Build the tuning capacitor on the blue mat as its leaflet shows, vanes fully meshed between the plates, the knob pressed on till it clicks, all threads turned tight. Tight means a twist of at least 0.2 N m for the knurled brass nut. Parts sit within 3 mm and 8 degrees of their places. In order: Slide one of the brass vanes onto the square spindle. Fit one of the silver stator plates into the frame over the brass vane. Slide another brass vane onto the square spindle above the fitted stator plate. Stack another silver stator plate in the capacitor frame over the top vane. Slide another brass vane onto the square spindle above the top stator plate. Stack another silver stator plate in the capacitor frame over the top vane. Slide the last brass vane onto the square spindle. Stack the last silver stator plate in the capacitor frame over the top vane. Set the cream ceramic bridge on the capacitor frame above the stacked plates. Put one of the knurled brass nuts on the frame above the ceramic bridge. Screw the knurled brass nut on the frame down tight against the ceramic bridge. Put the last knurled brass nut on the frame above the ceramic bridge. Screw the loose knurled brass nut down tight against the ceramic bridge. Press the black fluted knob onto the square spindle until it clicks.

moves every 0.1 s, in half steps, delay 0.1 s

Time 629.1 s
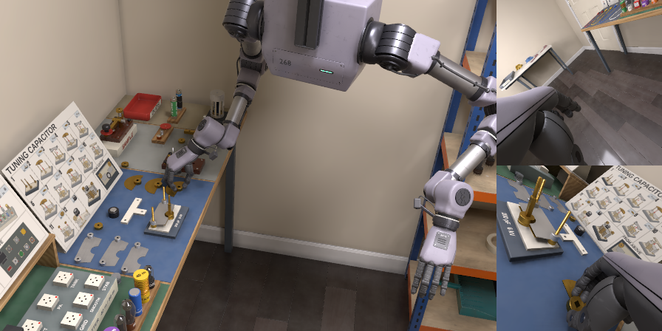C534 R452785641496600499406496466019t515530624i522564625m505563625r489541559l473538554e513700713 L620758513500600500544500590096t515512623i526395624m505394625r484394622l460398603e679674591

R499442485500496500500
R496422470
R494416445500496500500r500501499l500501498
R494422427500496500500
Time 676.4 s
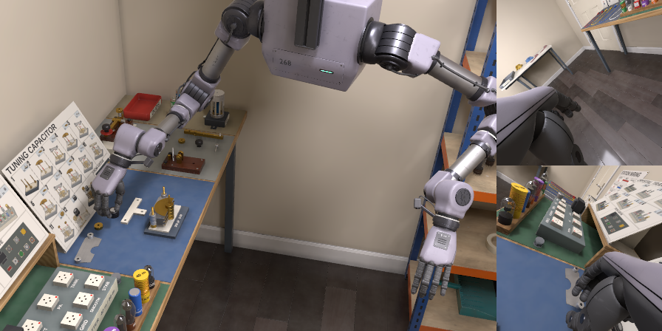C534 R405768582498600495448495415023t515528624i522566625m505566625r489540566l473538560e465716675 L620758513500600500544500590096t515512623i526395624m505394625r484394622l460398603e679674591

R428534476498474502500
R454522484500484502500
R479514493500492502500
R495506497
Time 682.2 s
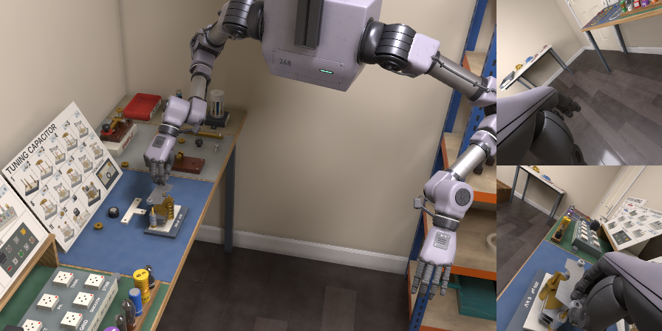C534 R443759612500599487458489410010t515533624i521558625m505558626r488543555l472540551e471689716 L620758513500600500544500590096t515512623i526395624m505394625r484394622l460398603e679674591

R502512498503494505500
R502512498502496502500
R500512498502496502500
R500512500
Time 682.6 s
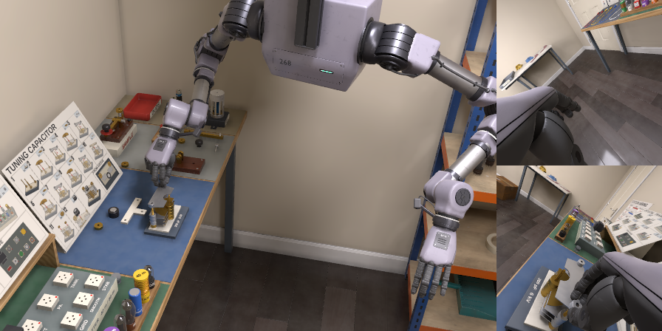C534 R443761612497599489462489408010t515533624i521558625m505558626r488543555l472540551e475693715 L620758513500600500544500590096t515512623i526395624m505394625r484394622l460398603e679674591

R500512500
R500510500
hold
R500502500
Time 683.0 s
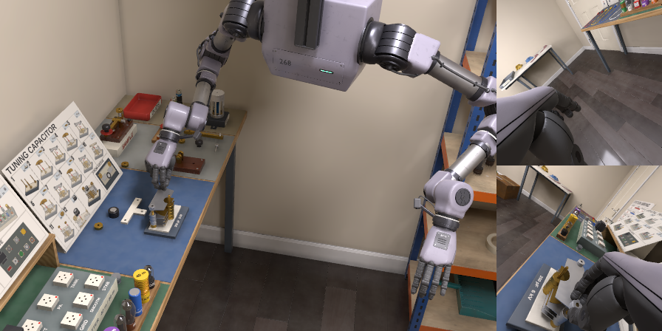C534 R443764612497599489463489408010t515533624i521558625m505558626r488543555l472540551e477695714 L620758513500600500544500590096t515512623i526395624m505394625r484394622l460398603e679674591

hold
Rt500512496m500492496
hold
R500504500502500500500
R500510498
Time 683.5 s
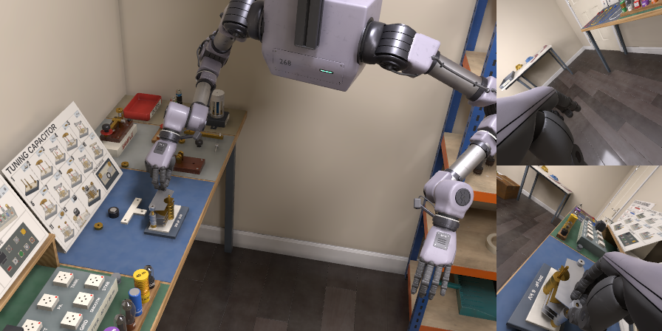C534 R443764612497599489463489408010t515533624i521558625m505557626r488543555l472540551e477695714 L620758513500600500544500590096t515512623i526395624m505394625r484394622l460398603e679674591

R500512498502500500500
R500512498502500500500
R500512500
R500512500
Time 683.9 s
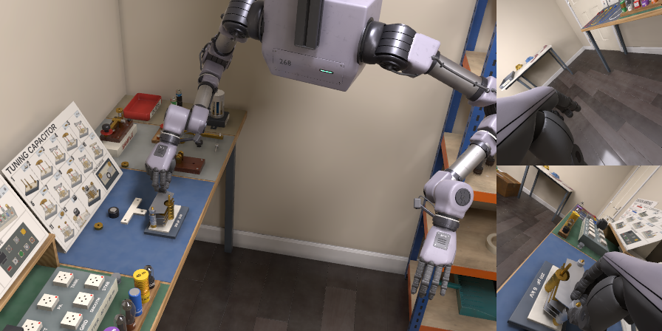C534 R443766612497600491463490408010t515533624i521558625m505557626r488543555l472540551e480698712 L620758513500600500544500590096t515512623i526395624m505394625r484394622l460398603e679674591

R500510500t500508498i500496499m500495498
R500506500t500502500i500499500m500499500
Rt500499500i500501500m500501500
hold
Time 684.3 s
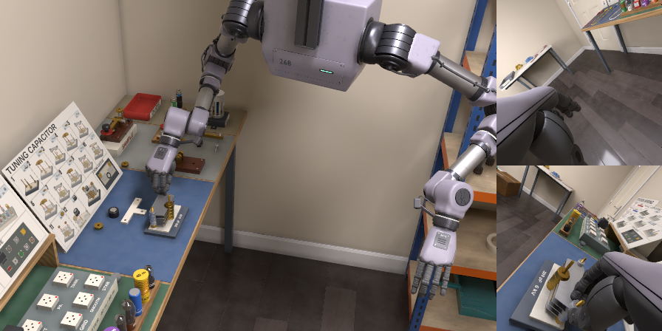C534 R444768612497600491463490408012t515532624i521558626m505558626r488543555l472540551e482699712 L620758513500600500544500590096t515512623i526395624m505394625r484394622l460398603e679674591

R500500500t500499500i500501500m500501500
Ri500501500m500501500
Rt500497500i500504500m500504500
Rt500494500i501507500m500509499r500498504l500499503
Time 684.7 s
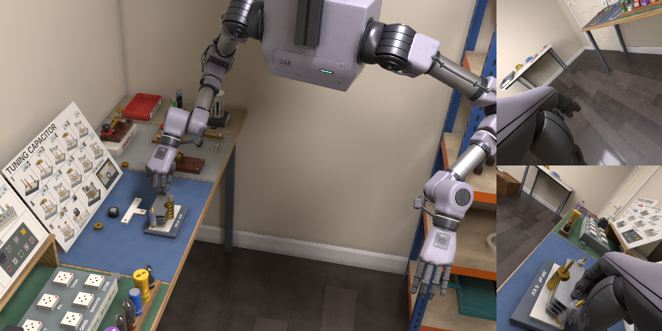C534 R444768612497600491463490408015t515530625i522560626m505560626r488543555l472540551e482699712 L620758513500600500544500590096t515512623i526395624m505394625r484394622l460398603e679674591

Rt500495500m500507499r500497506l500499504
Rt500498500m500504500r500497507l500499505
Rt500501500r500499506l500499505
Rr500500505l500499504
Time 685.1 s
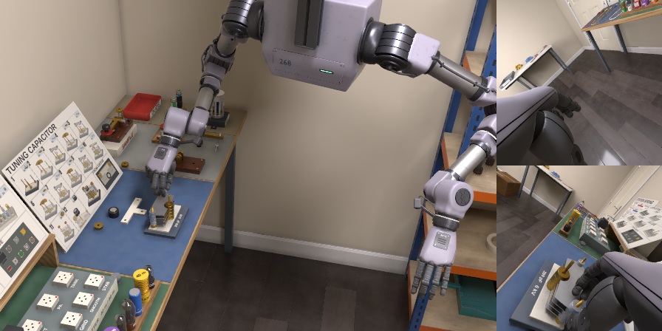C534 R444768612497600491463490408026t515525625i522566626m505567625r489540562l473539555e482699712 L620758513500600500544500590096t515512623i526395624m505394625r484394622l460398603e679674591

Rl500499503
Rt500501500
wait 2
R500486500500504500500
R498470500500510500500t500499500i500501500m500501500
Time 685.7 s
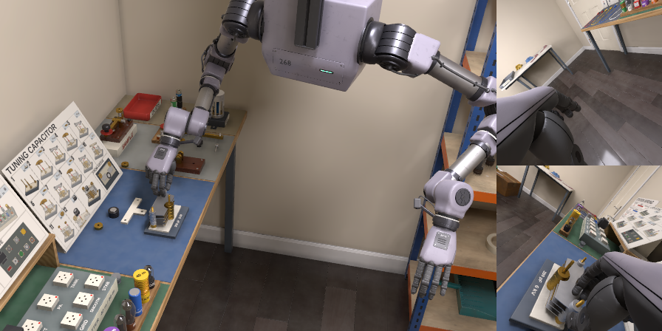C534 R444768612497600491463490408025t515527625i522566626m505567626r489540566l473538559e482699712 L620758513500600500544500590096t515512623i526395624m505394625r484394622l460398603e679674591

R494444499502522500500t500495500i500505500m500504500
R488432497502534498500t500492500i501508500m500508500
R476456497503548497500t500490500i501510500m500510500
R464492494503558497500t500489500i501511500m500511500
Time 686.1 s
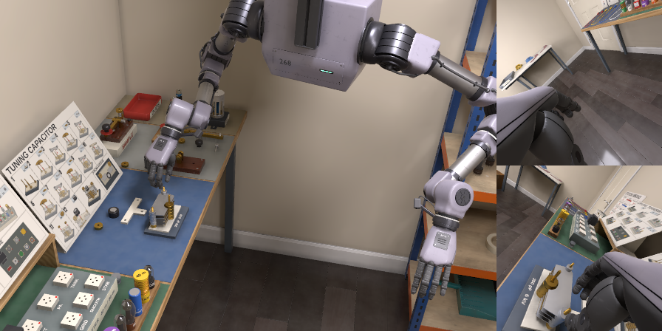C534 R442757612496600493447491416036t515522625i523572626m505572626r489540566l473538559e480698712 L620758513500600500544500590096t515512623i526395624m505394625r484394622l460398603e679674591

R457520490503564497500t500488500i501511500m500511500
R451532491503566497500t500490500i501509500m500509500
R448536493503566497500t500494500
R448536493503566497500
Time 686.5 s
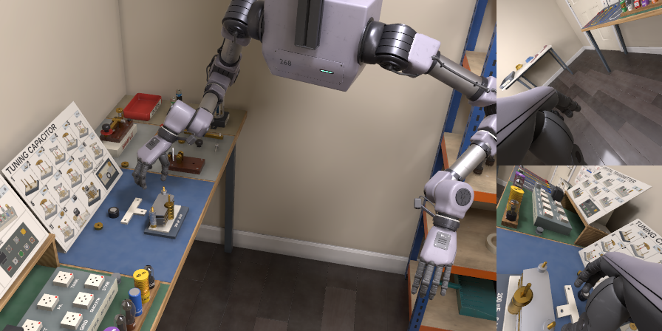C534 R434759610496600496418494443059t515510625i524584626m505584626r489540566l473538559e487709702 L620758513500600500544500590096t515512623i526395624m505394625r484394622l460398603e679674591

R457536490502564498500
R461540491504566499500
R471546493503564497500
R477550495501560496500
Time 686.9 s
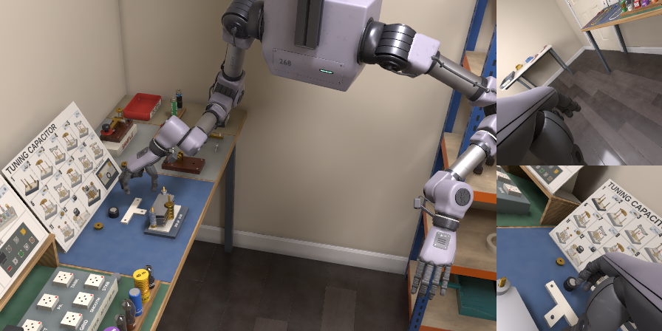C534 R424767609497600499401497486064t515508625i524586626m505586626r489540566l473538559e491720685 L620758513500600500544500590096t515512623i526395624m505394625r484394622l460398603e679674591

R486540497501544496500
R494528499502530498500
R500514500
R502506500500504500500
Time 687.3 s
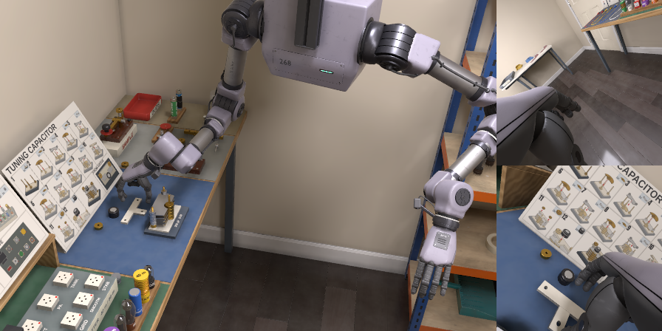C534 R421775608499600500402499519064t515507625i524586626m505586626r489540566l473538559e491724672 L620758513500600500544500590096t515512623i526395624m505394625r484394622l460398603e679674591

hold
hold
R498510500
R498522502
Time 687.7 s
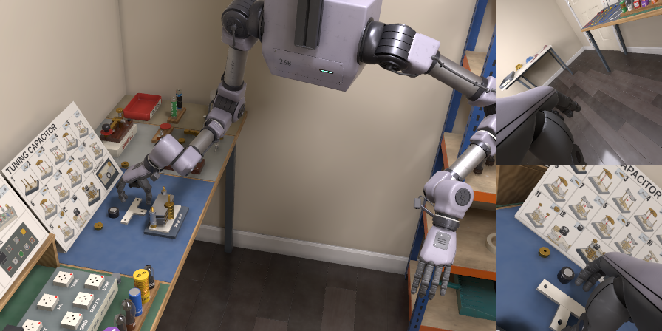C534 R421775608499600500402499521064t515507625i524586626m505586626r489540566l473538559e492724672 L620758513500600500544500590096t515512623i526395624m505394625r484394622l460398603e679674591

R498534502
R500542502
R500540500
R502530500
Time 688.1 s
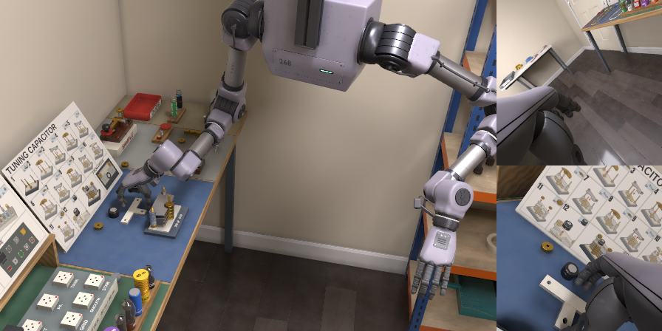C534 R421782609499600500402499521064t515507625i524586626m505586626r489540566l473538559e492724671 L620758513500600500544500590096t515512623i526395624m505394625r484394622l460398603e679674591

hold
R500504502
hold
Rt500504500i500498500m500496500
R500502500t500507500i499494500m500493500
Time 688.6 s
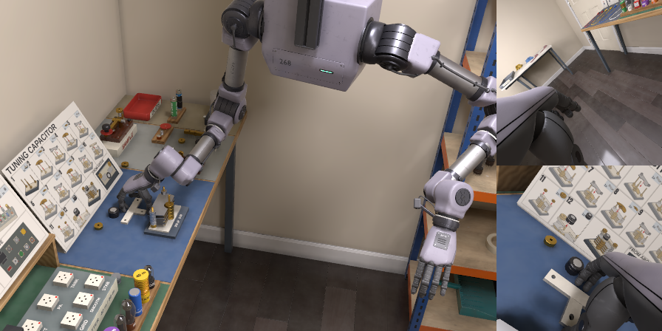C534 R421786609499600500402499521063t515508625i524586626m505586626r489540566l473538559e492724670 L620758513500600500544500590096t515512623i526395624m505394625r484394622l460398603e679674591

Rt500510500i499491500m500490500
Rt500511500i499489500m500489500
Rt501501500i500501500m500499500
Rt501505500i500500499m500498499r500500498l500500499
Rt501506499r500500497l500500497
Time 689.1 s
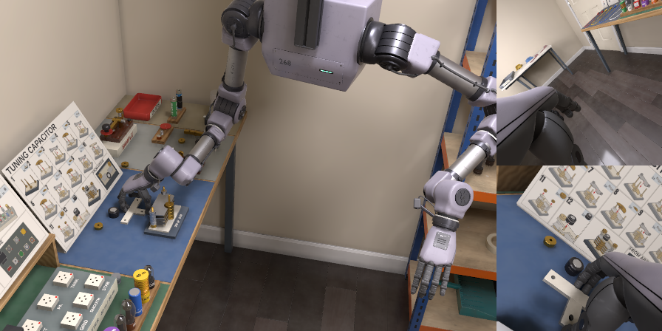C534 R420785609499600500402499521054t514510625i523580626m505580626r489540566l473538559e492724670 L620758513500600500544500590096t515512623i526395624m505394625r484394622l460398603e679674591

Rt501507499i500498499
Ri500497500m500496499r500500497
Rt500507499i500496500r500500497l500500498
hold
